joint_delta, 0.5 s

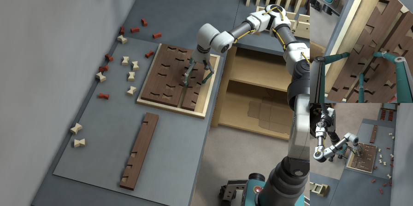R joints 91 70 -78 130 84 -92 59, 528 -307 844, 12 -1 -99, 99 -1 12, 89, tips 0 -51 199, 45 26 200, -43 25 199. Torso joints 225. Base. Camera 389 1012 2259, 15 -61 -78, -96 -27 2

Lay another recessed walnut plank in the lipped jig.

R476550501575396565531498t500501500i499499500m500500500 B500500500
